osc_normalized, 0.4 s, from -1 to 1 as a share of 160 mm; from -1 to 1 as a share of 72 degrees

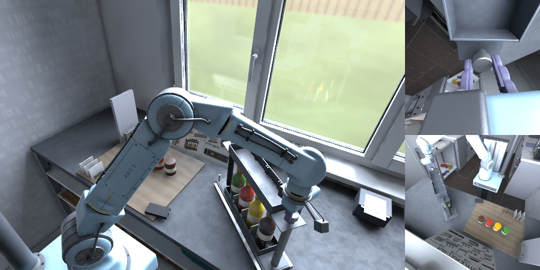R 397 -428 314, 2 -2 -100, 91 -41 3, 31. Base. Camera -81 -438 886, 69 43 -58, 54 -84 1

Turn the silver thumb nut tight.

[0.058, 0.050, -0.001, -0.007, 0.006, -0.661, 0.98, 0.000, 0.000, 0.000]
